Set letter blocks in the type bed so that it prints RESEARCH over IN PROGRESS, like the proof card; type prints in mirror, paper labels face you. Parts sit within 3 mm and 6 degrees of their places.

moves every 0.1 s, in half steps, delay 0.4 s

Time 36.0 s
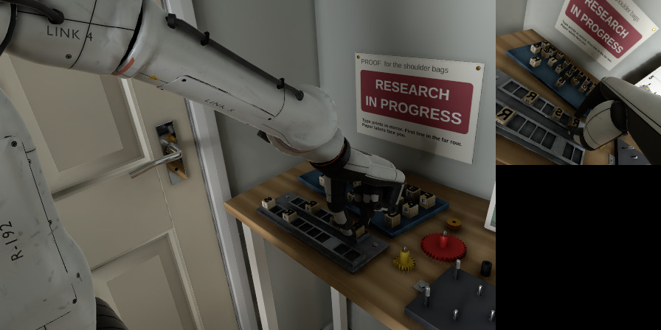C527 R540611400499600499582502557009t522546676i522587677m510564589r486561579l469560572e451492319

Rm500499502r500499502l500499502
Ri499504500m500500503r500497505l501496504
R498490498m499497511r500496506l500499506
R498480498t500497500i499504500m499498512r500498509l502497505
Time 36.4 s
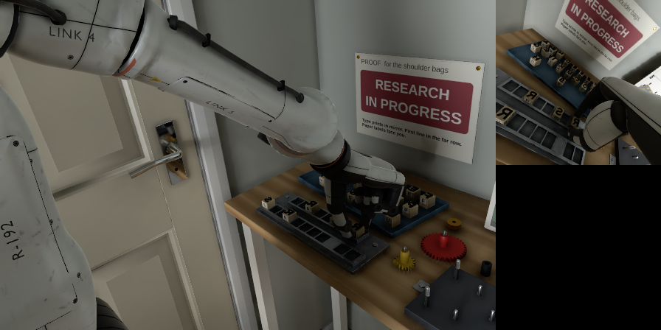C527 R540612400499600499582501557013t521543676i523589677m510564589r486561580l469560572e451492319

R500470498t500495500i500504500l501499507
R502466500m500501506r500501505
R506466504m500500503r500500503l500500505
R513472511i499500500m500501503r500500502
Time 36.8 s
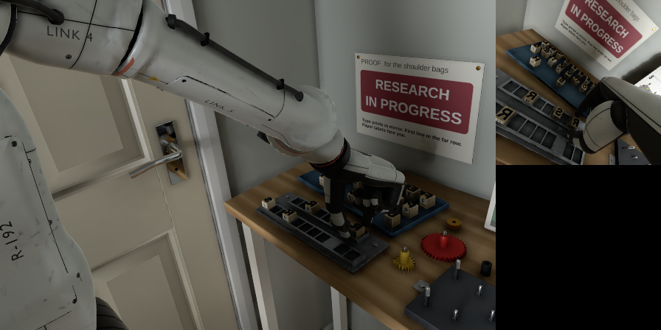C527 R540610400499600499582501557017t521539676i522594678m509562596r486557586l469557577e451492318

R533482526r500500502
R554494543
R571500558
R578500565
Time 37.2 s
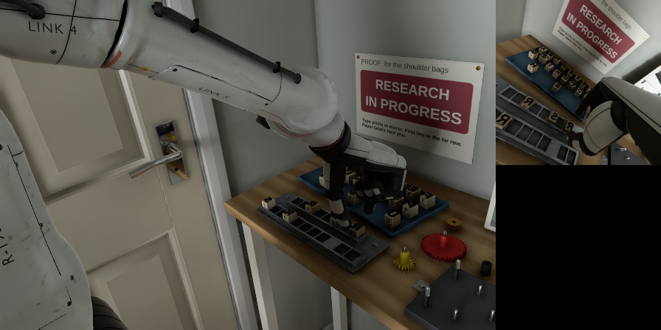C527 R541604401500600499582501557024t521535676i522598678m509561604r486557592l469555583e449492316

R575502562502500498500
R563506552
R540510532
R521510517
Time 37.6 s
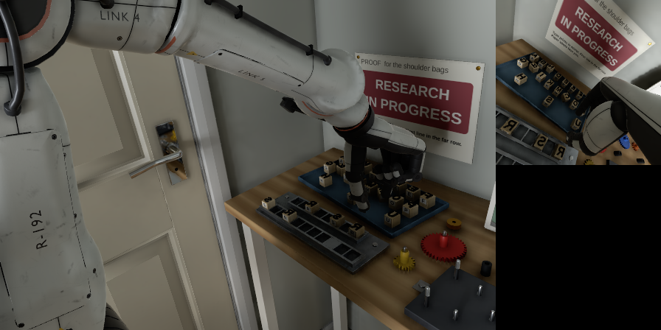C527 R554602411499600498582502557024t521535676i521598678m509562605r486557594l469556584e458493325

R508510506
R500506500
hold
R498500498
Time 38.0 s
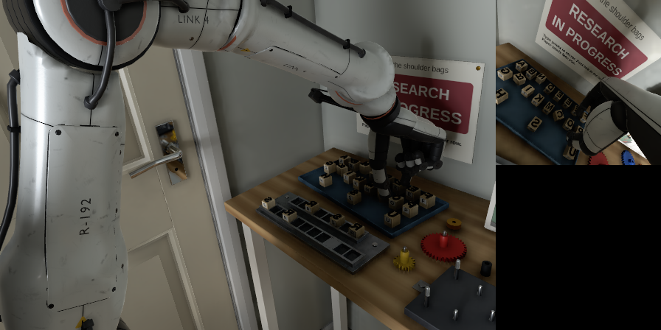C527 R566604420498600498582503557024t521535676i521598678m509562605r486557594l469556585e471497335

hold
hold
R500508498500504500500t500502500i500498500
R500518498500510500500t500504500i500496500
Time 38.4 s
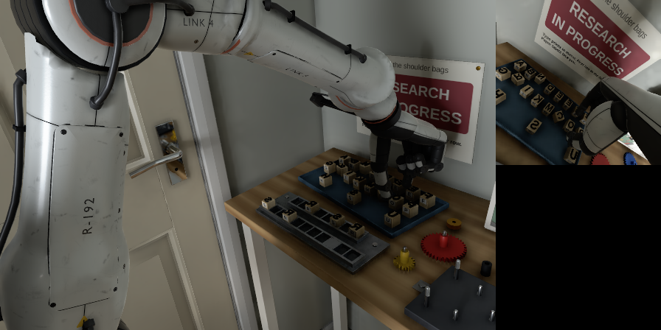C527 R566606421499600499582501557024t521535676i521598678m509562605r486557594l469556585e472498336

R498524500500510500500
R498522500500508498500t500505500i500494500
R498516498t500509500i501490500
R498510498500502500500t500509500i501489500
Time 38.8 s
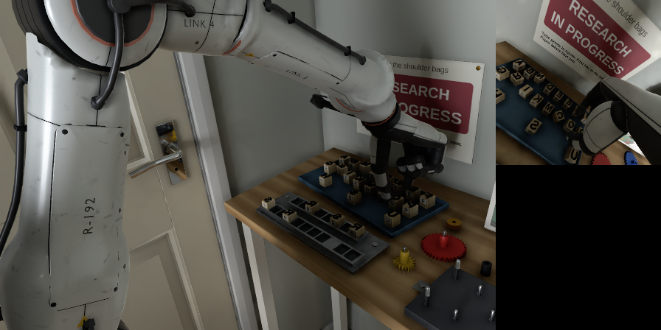C527 R566607421499600499584501555023t521535676i521598678m509562605r486557594l469556585e472498337

R500504498t500509500i500495500
Rt500498500
Rt500502499i500496499m500500499r500500499l501500499
Rt501506498i502490497m500499495r500500496l501501496
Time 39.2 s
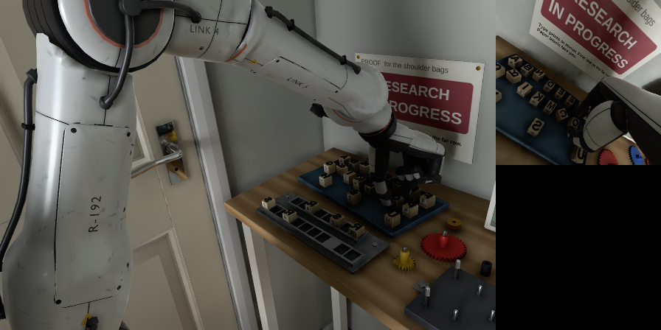C527 R566612421500600499586501551012t521543676i522589678m509562605r486557594l469556585e473499338

Rt501511497i502488496
R498488500i501490497m500500495r500500496l501501496
R498476500t501513497i501490497m500500495r500500496l501501497
R500464498r500500496l501501497
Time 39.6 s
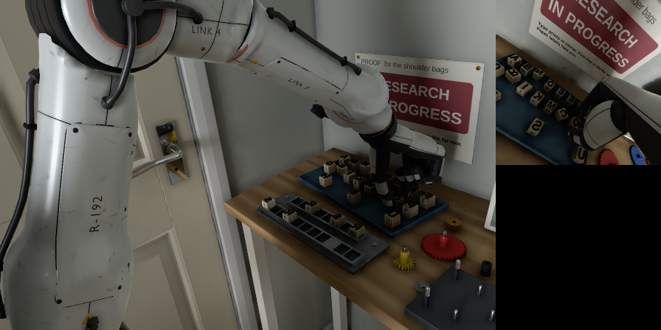C527 R566612421499600499586501551009t521544676i522587678m509562605r486557593l470556584e473499339

R498458498m500500496r500501496l500501497
R492458496m500500496r500501496l500501497
R478464493
R451478487500498500500m500500496r500501496l500501497
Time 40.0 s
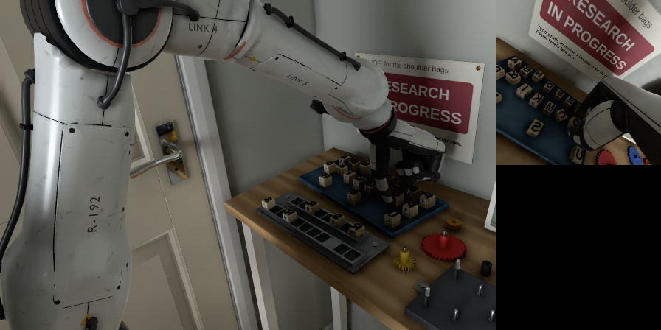C527 R566609421499600499586501551008t521545676i522585678m509562598r486557588l470557579e473498338

R423490482500494500500m500500496r499501496l500501497
R399498474500494500500
R388500470500494502500m500501497r499502498
R382500469498492502500
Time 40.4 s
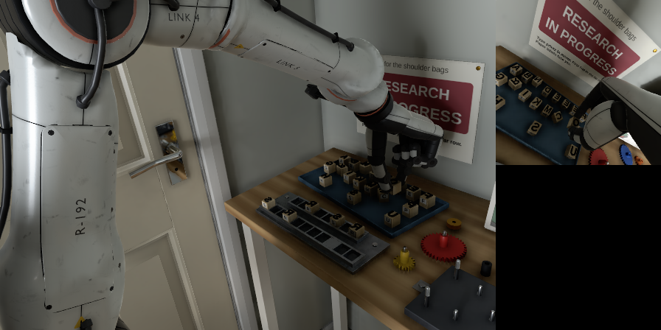C527 R563601420500600499586501551007t521545676i522585678m509562594r486558584l470558576e469497335

R381500471498492502500
R393504474498494502500
R411508477498496504500
R443510485500496504500
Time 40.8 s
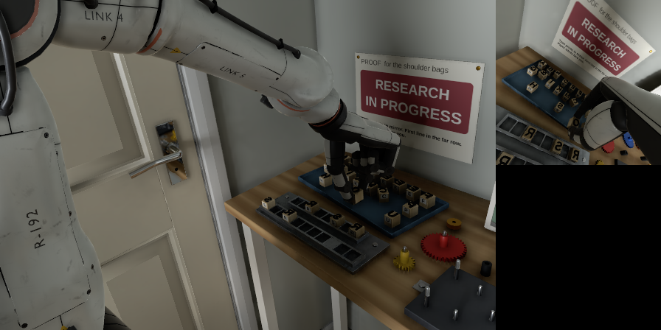C527 R541601415501600500584500555008t521545676i522585678m509563590r486560580l469559573e456493324

R470512492
R488512497
R496510500498500504500
hold
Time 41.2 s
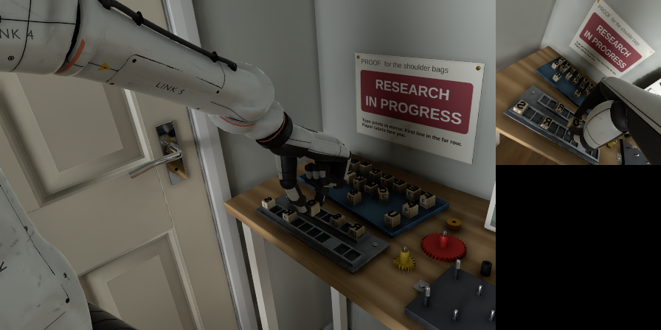C527 R519602410502600499582499558008t521545676i522585678m509563589r485560580l469559573e444492310

hold
hold
R500508500
R500516502500502500500
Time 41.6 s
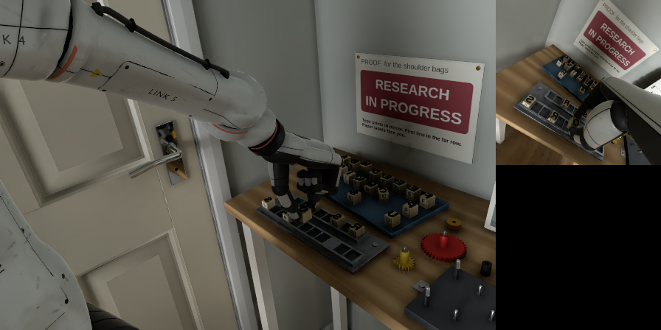C527 R517604409500600499581501558008t521545676i522585678m509563589r485560580l469559573e443492308

R500522502500504500500
R500522500
R500522498
R502518498t501509498i501492498m500501500
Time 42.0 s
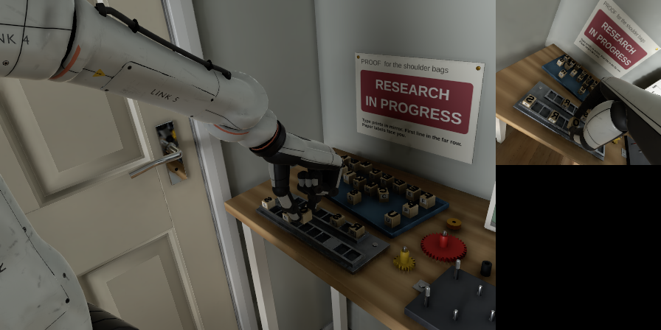C527 R517605409500600499581501558008t521545676i522585678m509563589r485560580l469559573e444492309

R502512500t500503499i500497499m500501500
R500508500t500499500i500501500m500499500
R498504498t500498500i500501500m500499500
R500502498t500498500i500502500
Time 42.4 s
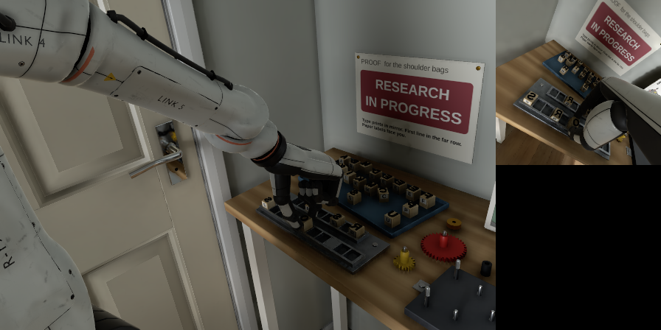C527 R517610409500600499582501557008t521545676i522585678m509563589r485560580l469559573e445492312

Rt500498500i500502500
Rt500495500i499506500m500500503r500499502l500499502
Ri499508500m500499507r500498506l500500504
Ri499506500m500499506r500499505l501497507
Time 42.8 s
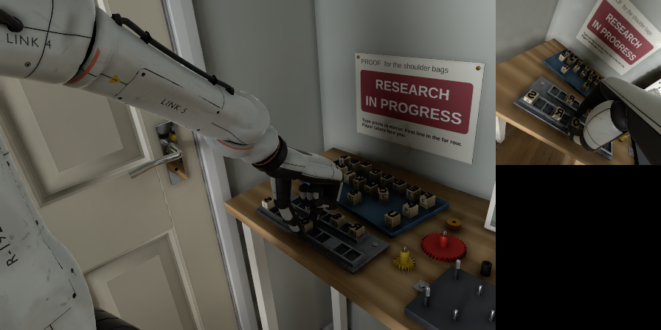C527 R517612409500600499582501557011t521543676i522587678m510563589r485560580l469559573e446492313

Ri500502500m499499510r500498509l500499504
R500496500m499500506l501497505
R500490498m499501506r500499507l501498504
R500480498t501496500i500503500m500500503r500500503l501498504
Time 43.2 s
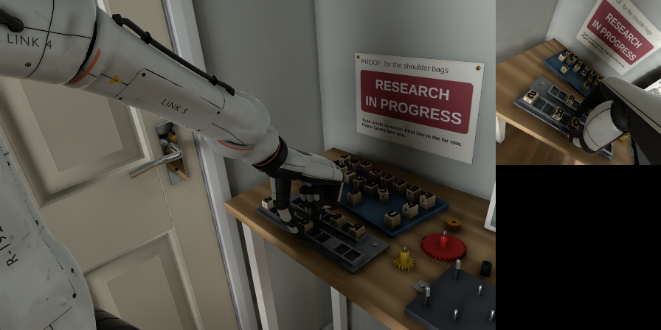C527 R517612409500600499582501557018t521539676i521594678m510562594r486559584l469559576e446492313

R500472498t500497500m500500503r500500502l501500503
R500466500t500497500m500500503r500500501
R504466502500496500500m500500503
R514472507500492500500
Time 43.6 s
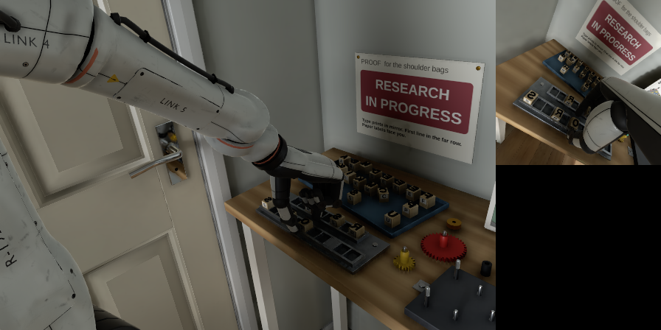C527 R517610409500600499582501557020t521538676i522596678m509562601r486557592l469555582e446492313

R533482514500482500500
R549494519500474502500
R553498521500472502500
R553498523502474500500
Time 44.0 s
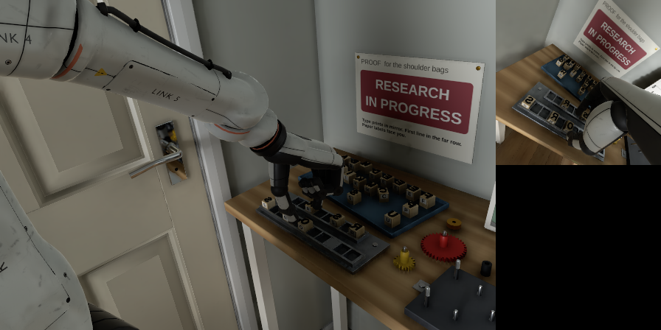C527 R518604410500600499581501559024t521535676i522599678m509561605r486557594l470555584e444492310

R553498521502474498500
R555500521502472498500
R555500521502472500500
R555500523502472500500
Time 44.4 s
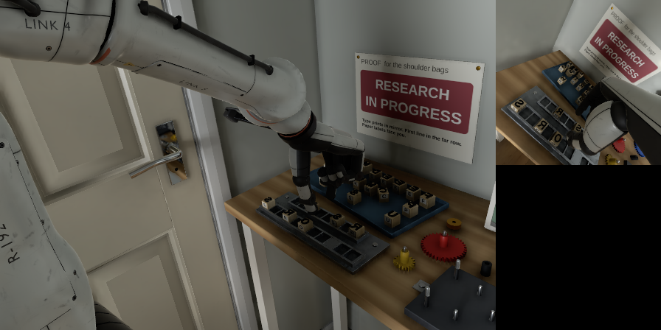C527 R528602414499600498569502573024t521535676i522599678m509561605r486557594l470555584e448492316

R563498528502468500500
R570500530502464500500
R576502532502460500500
R572504530504460500500
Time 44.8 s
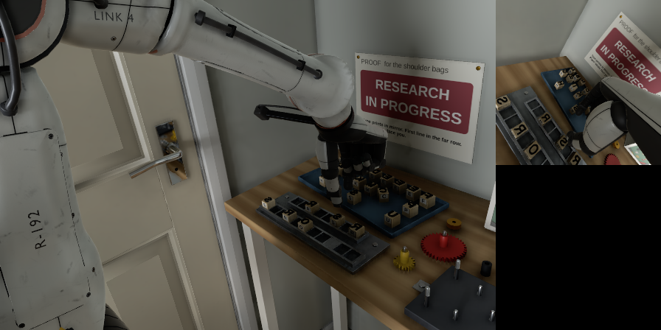C527 R540602419499600498551502586024t521535676i522599678m509561605r486557594l470555584e457493324

R563506526504466500500
R539510516502480500500
R518512507502492500500
R506508500
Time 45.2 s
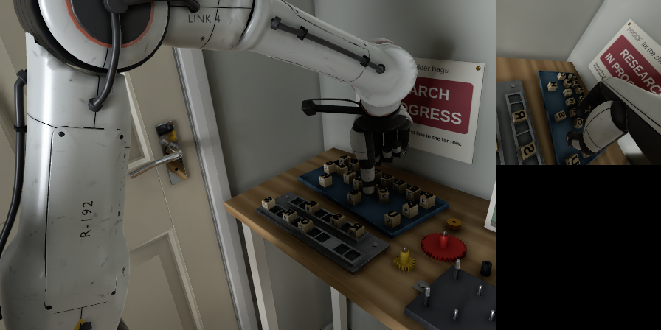C527 R555603426500600498525502597024t521535676i522599678m509561605r486557594l470555584e473498335

R500504498
R498502498
hold
hold
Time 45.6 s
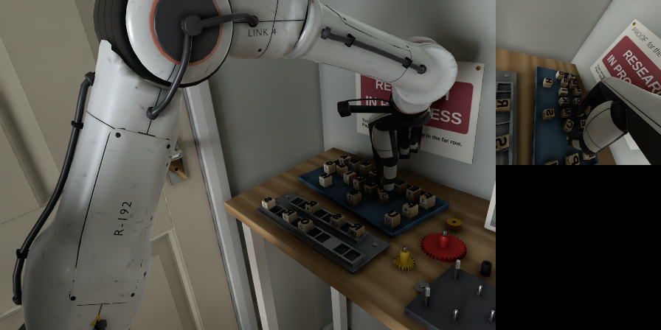C527 R563605429499600499511501599024t521535676i522599678m509561605r486557594l470555584e485504341

R498506498t500504500i499496500
R498516498t500505500i499495500
R498518498i500495500
R498514498t500504500i500495500
R500512498i500495499m500501499r500500499
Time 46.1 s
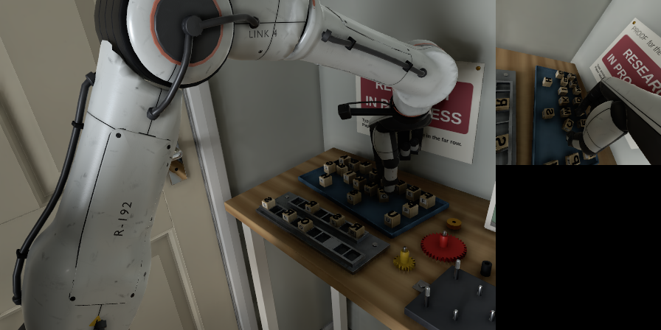C527 R563606429500600499512501599024t521535676i522599678m509561605r486557594l470555584e485504341

R500512498500500498500t500500501i500498500m500501500r500500501
R498510498t500502499i500496499r500500499
R496510500t501506499i501493499m500500498r500501497l500500498
R498506500t500501500i499500500m500500501r500501500l500500501
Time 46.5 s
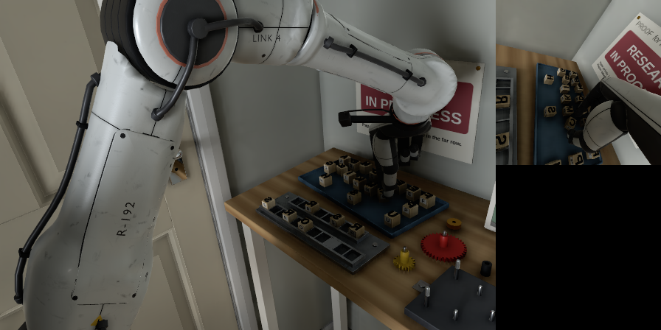C527 R563609429499600499512501599017t521540676i522594678m509561605r486557594l470555584e486505342

Ri500503501r500500501l500500501
Rt499497501i499504501
Ri501496500
Ri500494500
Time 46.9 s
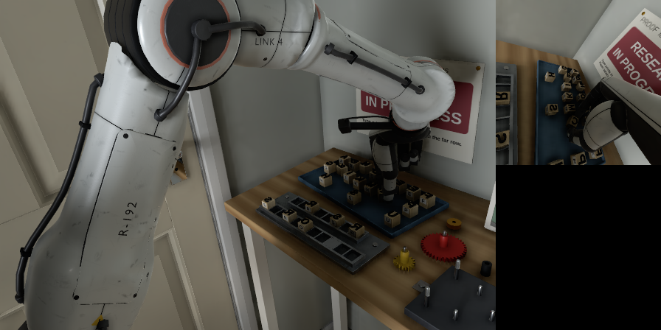C527 R563612429500600499511501599012t522543676i522589678m509562605r486557593l470556584e486505342

Ri500494500
Rt500503500i500499500
Rt501509498i501495498m500500498r500500499l501500499
Rt501514497i502491497m500499495r500500496l501501496
